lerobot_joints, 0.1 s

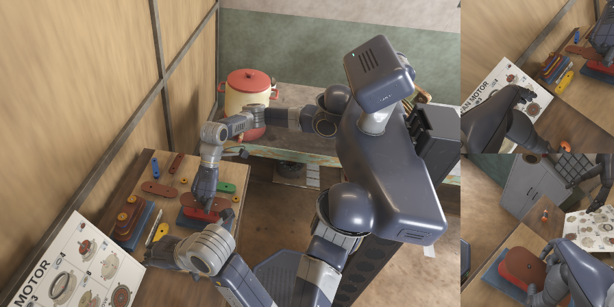R joints 18 70 -70 91 83 -77 -24, 425 59 115, 2 -3 -100, -2 100 -3, 33, tips 16 14 111, 16 79 110, 6 45 63, -10 43 57, -22 41 51. L joints 71 67 -45 108 74 -101 1, 439 328 216, 0 0 -100, -94 34 0, 96, tips 15 12 123, 21 -106 124, 4 -106 125, -13 -107 122, -28 -104 102. Torso joints 528. Base. Camera 269 640 912, 12 -72 -69, -98 -20 4
{"right_j1.pos": 17.8, "right_j2.pos": 70.0, "right_j3.pos": -69.7, "right_j4.pos": 91.4, "right_j5.pos": 82.8, "right_j6.pos": -76.8, "right_j7.pos": -24.3, "right_grip.pos": 34, "right_thumb_x.pos": 15.6, "right_thumb_y.pos": 14.3, "right_thumb_z.pos": 110.9, "right_index_x.pos": 15.5, "right_index_y.pos": 78.9, "right_index_z.pos": 109.8, "right_middle_x.pos": 6.0, "right_middle_y.pos": 44.8, "right_middle_z.pos": 62.9, "right_ring_x.pos": -10.3, "right_ring_y.pos": 42.9, "right_ring_z.pos": 56.7, "right_little_x.pos": -21.5, "right_little_y.pos": 41.2, "right_little_z.pos": 51.3, "left_j1.pos": 70.5, "left_j2.pos": 67.1, "left_j3.pos": -45.0, "left_j4.pos": 108.1, "left_j5.pos": 74.4, "left_j6.pos": -100.8, "left_j7.pos": 1.3, "left_grip.pos": 100, "left_thumb_x.pos": 15.1, "left_thumb_y.pos": 12.0, "left_thumb_z.pos": 123.1, "left_index_x.pos": 21.1, "left_index_y.pos": -105.7, "left_index_z.pos": 124.2, "left_middle_x.pos": 4.0, "left_middle_y.pos": -106.2, "left_middle_z.pos": 125.3, "left_ring_x.pos": -12.5, "left_ring_y.pos": -106.9, "left_ring_z.pos": 121.5, "left_little_x.pos": -28.1, "left_little_y.pos": -104.4, "left_little_z.pos": 102.2, "t1.pos": 528.4, "forward.pos": 0.0, "left.pos": 0.0, "turn_left.pos": 0.0}

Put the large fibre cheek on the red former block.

{"right_j1.pos": 18.0, "right_j2.pos": 69.5, "right_j3.pos": -70.3, "right_j4.pos": 91.3, "right_j5.pos": 82.4, "right_j6.pos": -76.3, "right_j7.pos": -24.7, "right_grip.pos": 18, "right_thumb_x.pos": 16.7, "right_thumb_y.pos": 37.1, "right_thumb_z.pos": 104.7, "right_index_x.pos": 18.8, "right_index_y.pos": 57.9, "right_index_z.pos": 102.7, "right_middle_x.pos": 6.0, "right_middle_y.pos": 44.8, "right_middle_z.pos": 62.8, "right_ring_x.pos": -10.4, "right_ring_y.pos": 43.1, "right_ring_z.pos": 56.6, "right_little_x.pos": -21.7, "right_little_y.pos": 41.2, "right_little_z.pos": 52.0, "left_j1.pos": 70.6, "left_j2.pos": 67.0, "left_j3.pos": -45.0, "left_j4.pos": 108.1, "left_j5.pos": 74.4, "left_j6.pos": -100.7, "left_j7.pos": 1.3, "left_grip.pos": 100, "left_thumb_x.pos": 15.1, "left_thumb_y.pos": 12.0, "left_thumb_z.pos": 123.1, "left_index_x.pos": 21.1, "left_index_y.pos": -105.7, "left_index_z.pos": 124.2, "left_middle_x.pos": 4.0, "left_middle_y.pos": -106.2, "left_middle_z.pos": 125.3, "left_ring_x.pos": -12.5, "left_ring_y.pos": -106.9, "left_ring_z.pos": 121.5, "left_little_x.pos": -28.1, "left_little_y.pos": -104.4, "left_little_z.pos": 102.2, "t1.pos": 529.0, "forward.pos": -0.2, "left.pos": 0.0, "turn_left.pos": 0.0}
